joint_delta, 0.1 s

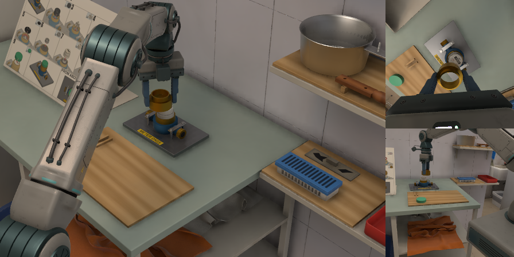R joints -6 50 14 60 -12 72 -26, 696 145 922, -1 -1 -100, 71 -71 0, 59. Torso joints 457. Base. Camera -466 -603 1786, 72 40 -57, 50 -87 2

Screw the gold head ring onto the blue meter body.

R489551496411496532493491 B500500500
